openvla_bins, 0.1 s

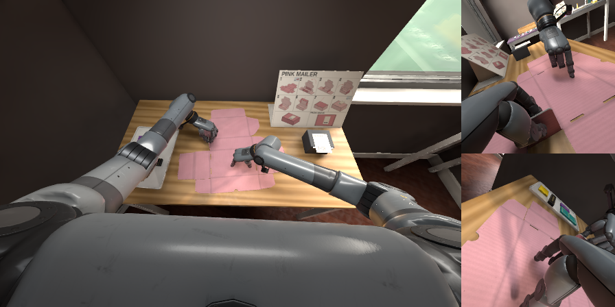R 51 55 782, 1 44 90, -98 -16 9, 51, tips 17 0 125, 27 90 128, 6 45 66, -13 42 58. L -115 -71 822, 6 68 73, -100 7 1, 0, tips 17 -38 123, 24 -54 124, 6 -53 125, -15 -71 121. Base. Head 3 61. Camera 1541, 0 -48 -88

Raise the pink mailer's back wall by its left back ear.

128 129 127 128 128 128 169 128 128 128 128 128 128 128 128 129 128 128 128 129 128 128 128 128 128 0 128 128 128 128 128 128 128 128 128 128 128 128 128 128 128 128 128
